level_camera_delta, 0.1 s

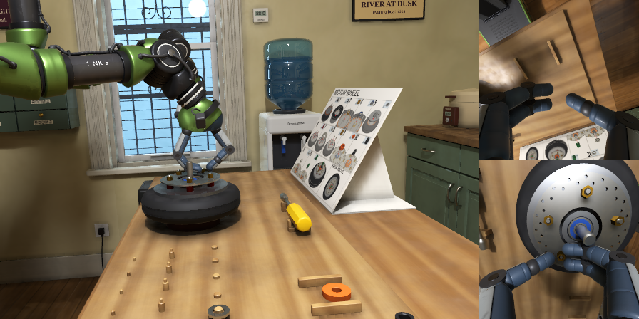R -83 175 819, 0 100 0, -98 0 -19, 10, tips 0 -14 129, 12 13 131, -12 13 131. L -139 116 1152, 0 100 0, 42 0 91, 16, tips 0 17 129, 12 -16 131, -12 -16 131. Base. Camera 284, -1 18 98, 100 4 0

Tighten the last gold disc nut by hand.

R500500500501500500499t500500500i500500500m500500500 L500500500500500500501t500500500i500500500m500501500 B500500500
